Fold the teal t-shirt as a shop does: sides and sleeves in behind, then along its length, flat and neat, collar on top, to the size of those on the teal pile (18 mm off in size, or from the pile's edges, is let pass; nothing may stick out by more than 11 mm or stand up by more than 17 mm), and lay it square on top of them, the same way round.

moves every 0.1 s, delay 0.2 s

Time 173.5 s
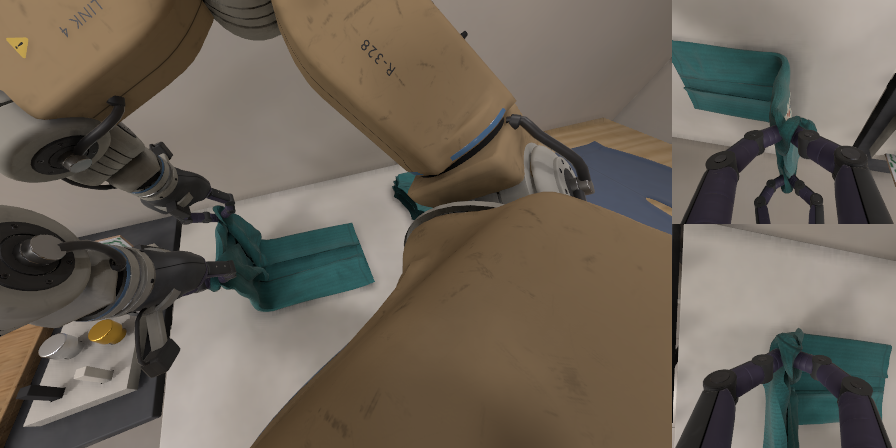C549 R441583324507591541592478534002t500494645i500513643e485495306 L455579287505589545408522466001t500509646i500492646e415504218 E446549

R509489502501500498500 L509489502
R508490502500500498500 L509490502501500499500
R507492501500501498500e502496496 L507491501501500499500
R504495500e501497495 L504494500
R501497499
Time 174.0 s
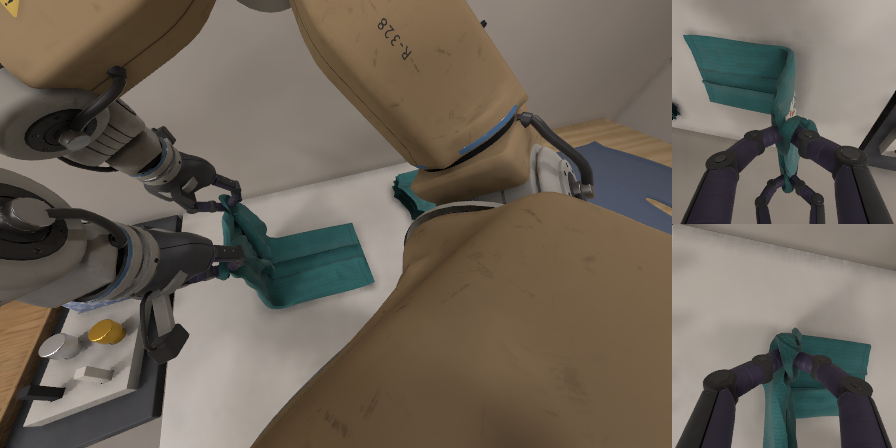C549 R446577326509590541591475534002t500494645i500513643e488491306 L459573289508588547409525467001t500509646i500492646e417501219 E446549

L501499499
hold
hold
hold
hold
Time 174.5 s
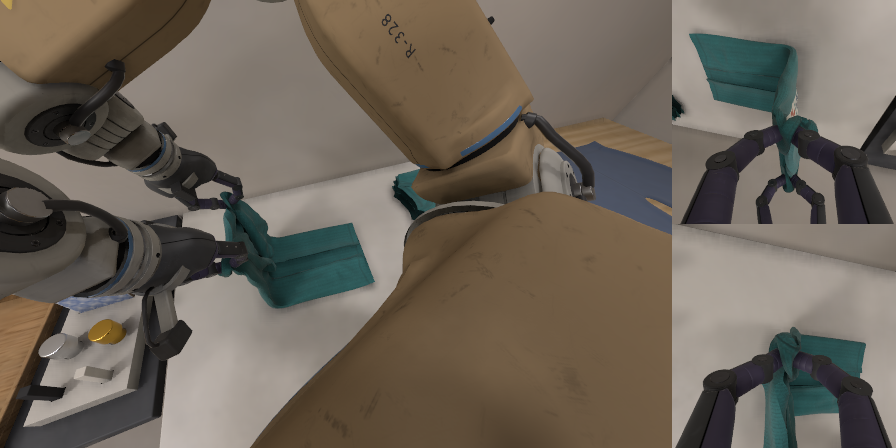C549 R447576326511590542591474533002t500494645i500513643e489490305 L460572289508588547409526467001t500509646i500492646e418501219 E446549

hold
L500499498
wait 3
R501499498 L502497500500500499500
R502499498499500500500 L504495501499500498500
R502499498499500499500 L505493501499501498500
R502498498498500499500 L505492501500501497500
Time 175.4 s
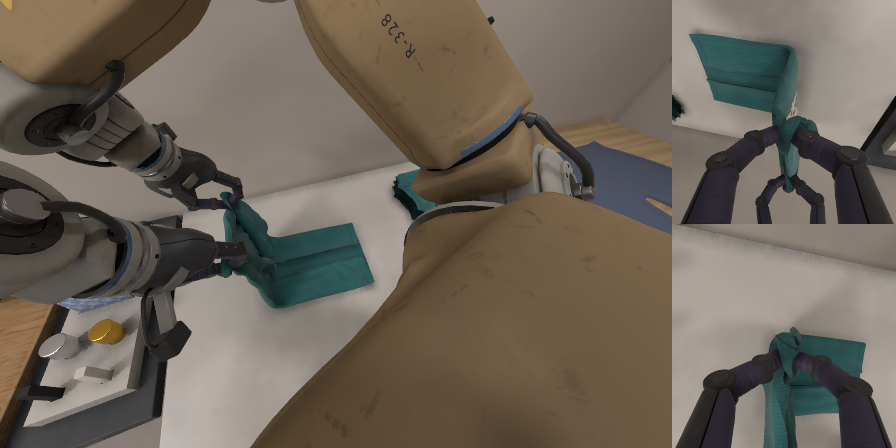C549 R447576326511590542591474533002t500494645i500513643e489490305 L460572289509588547410527467001t500509646i500492646e418501219 E446549

R503499498498501499500 L506491502499501497500
R503499498498501498500 L506491502499501497500
R503499498498501498500 L507491502499501496500i500517492
R503499497498501499500 L507490502499500496500
R503499497498501499500 L507490502499501496500
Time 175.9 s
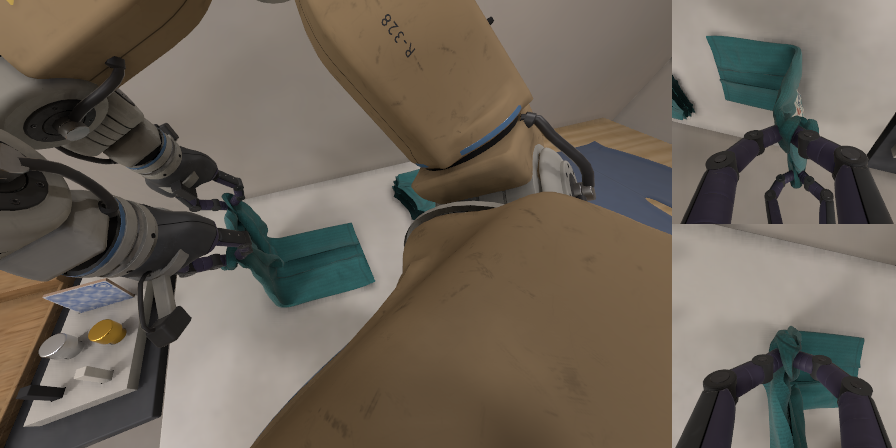C549 R448576325513591538590473533002t500494645i500513643e489490306 L463568291514588545410531468001t500509646i500492646e418500219 E446549

R503499497497501498500 L507490502499501497500
R502499498 L507490502499501497500
R503499498498500499500 L506491502499501497500
R503498498498501499500 L506491502500501496500
R503498498498501499500 L506492501500500497500
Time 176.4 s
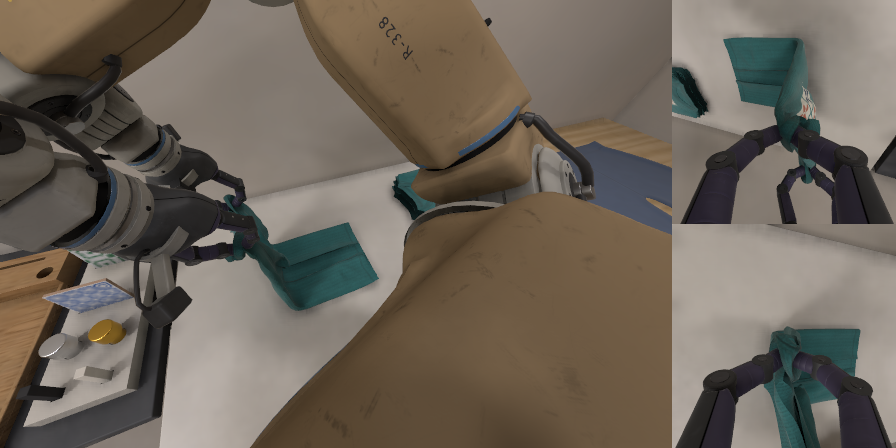C549 R449576324516593534590472533002t500494645i500513643e488491306 L467563292521588543412536468001t500509646i500492646e420500220 E446549

R502499497 L504493501499500498500
R502499498499500499500 L504494501499501498500
hold
R501499499
hold
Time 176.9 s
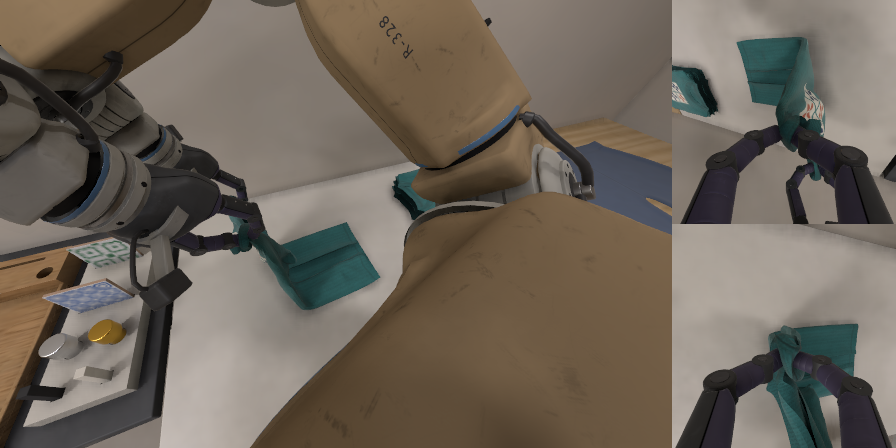C549 R450576323518593531590471533002t500495645i500513643e489491307 L469560294526587541414540469001t500509646i500492646e420500220 E446549

hold
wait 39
R498501499 L498502498
R495503498500500501500 L495505496500499501500
R494504498500500502500 L492507495500499502500
R494505498 L491508495500500503500
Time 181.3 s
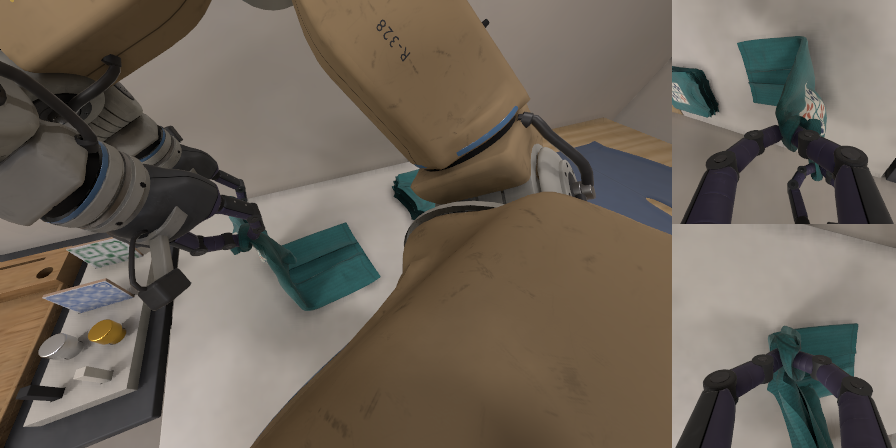C549 R449577323518593531590471533002t500495645i500513643e488491306 L469561294526587541414540469001t500509646i500492646e420500220 E446549

R493506498500500502500 L492509495500500503500
R492507498500500502500 L491510495500500503500
R492507498501500503500 L490511495500500503500
R492508498501500503500 L489512495500500503500
R491508497500500503500 L489513494499500503500
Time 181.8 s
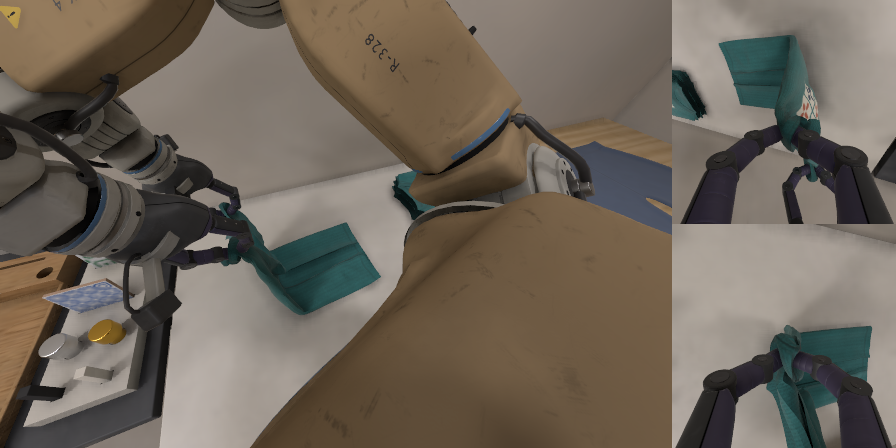C549 R444581323515594531591474533002t500494645i500513643e486494306 L464566291521589541412536468001t500509646i500492646e417502219 E446549

R491508497500500503500 L489513494499499504500e495502497
R491510497500499503500 L488513494500499504500e495502497
R491510497501499503500 L488514494500500504500
R490510497501500503500 L488515494500500504500
R490511496500500503500 L487516494500500504500
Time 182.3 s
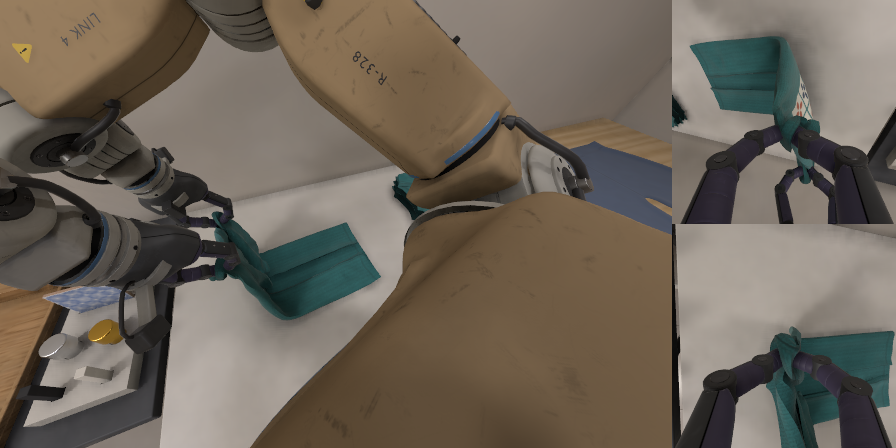C549 R439586322510594531592479534002t500494645i500513643e483498306 L457574289515590541410530467001t500509646i500492646e414504218 E446549

R490511496500500503500 L487516494499500504500
R490511496500500504500 L488516494499499504500
R490511496501500504500 L487517493500499504500
R491511496501499503500e492516501 L487516493500500504500
R491512496500499503500 L487516494500500504500
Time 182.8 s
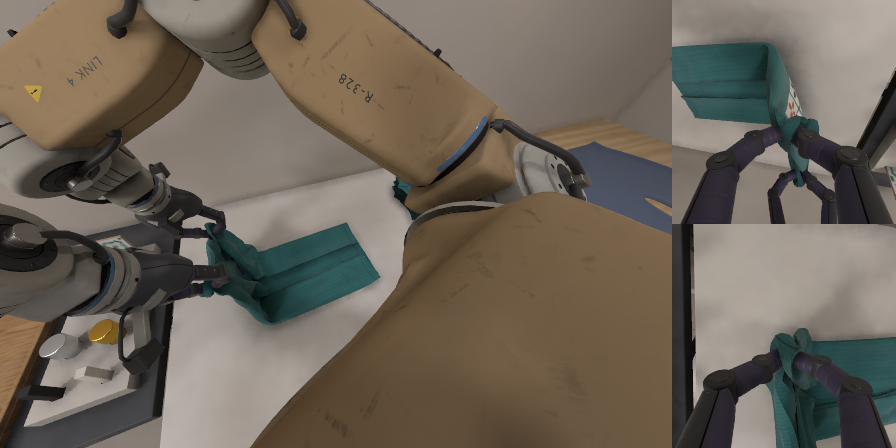C549 R433593320505595532593484533002t500494645i500513643e480503306 L449584286508591540409523467001t500509646i500492646e411508217 E446549

R490512496500500504500 L488517494500500504500t500488494
R490512496501500504500 L488517494500500504500
R491512496501500503500 L488517494500499504500
R491511496500500503500e493517500 L488517494499499504500
R491511496500500504500e494516501 L488516494499500505500
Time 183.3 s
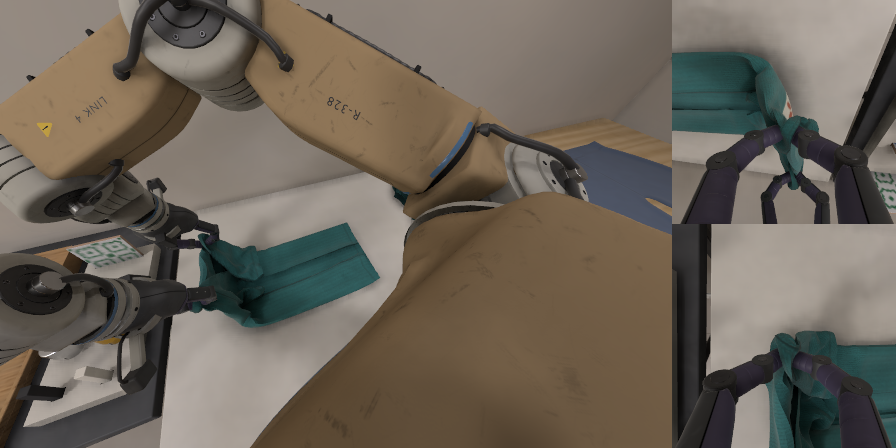C549 R427600319500595533593489534002t500494645i500513643e476509305 L442594283502592540407517467000t500509646i500492646e408512216 E446549

R492511496e495514498 L489516495500500504500
R492511495500499503500 L490516495500499504500
R492511496500499504500 L490515495500499504500
R493511497e495517500 L490515495500500504500e497506499
R493510497501500503500 L490514495500500504500
